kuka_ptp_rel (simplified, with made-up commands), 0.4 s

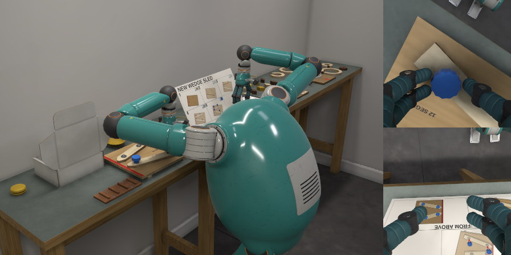R joints 136 119 -99 127 111 -99 -54, 318 -398 168, 0 0 -100, 0 100 0, 49, tips 0 -34 146, 12 32 147, -12 32 147. L joints 102 40 -66 109 -88 96 -152, 405 12 62, -1 0 -100, -47 88 0, 38, tips 0 28 146, 12 -27 147, -12 -27 147. Torso joints 437. Base. Camera -727 1209 865, 59 -70 -40, -76 -64 0

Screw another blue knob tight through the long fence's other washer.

R: PTP_REL {A1 0.13, A2 0.05, A3 0.15, A4 -0.01, A5 0.08, A6 -0.16, A7 0.02}
R: GRIP(49.2)
L: PTP_REL {A1 1.23, A2 0.26, A3 -1.17, A4 0.23, A5 0.53, A6 -0.97, A7 50.96}
L: GRIP(37.7)
